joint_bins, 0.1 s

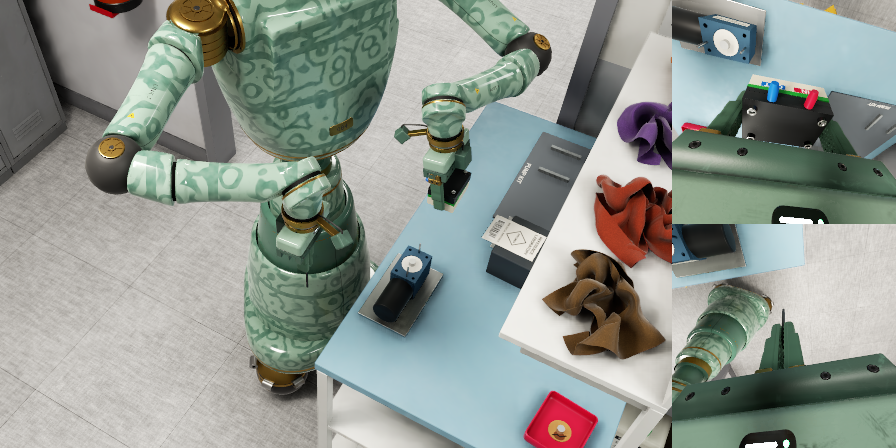R joints 83 57 -89 116 114 -103 -119, 406 -257 224, 0 0 -100, 50 -86 0, 3. L joints 65 25 -75 114 107 -134 156, 398 87 202, 16 9 -98, -43 90 1, 80. Torso joints 432. Base. Camera 1084 -664 1296, -52 36 -77, 56 83 1

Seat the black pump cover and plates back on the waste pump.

128 128 128 128 128 128 128 0 134 114 126 113 129 130 127 162 128 128 128 128
